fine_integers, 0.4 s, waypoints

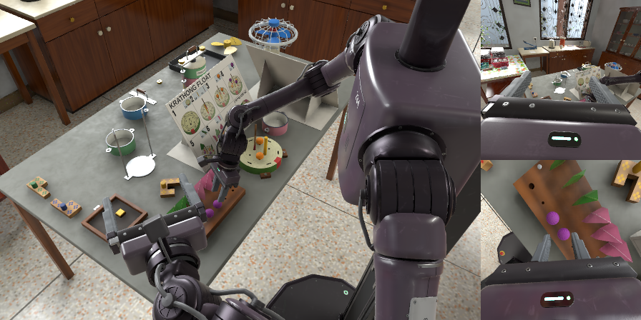R 456 -149 106, 22 18 -96, 61 -79 -1, 39. L 457 259 590, 57 -82 -7, -82 -58 0, 110. Base. Camera 246 594 1041, 13 -69 -71, -98 -19 0
45629,-14878,10637,-28563,-9693,-4107,3875,45698,25874,59026,17129,-8848,15922,11000,0,0,0

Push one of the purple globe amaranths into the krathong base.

47552,-11054,5837,-28587,-9698,-4043,3875,45669,25824,59052,17116,-8860,15933,11000,-32,-25,-1
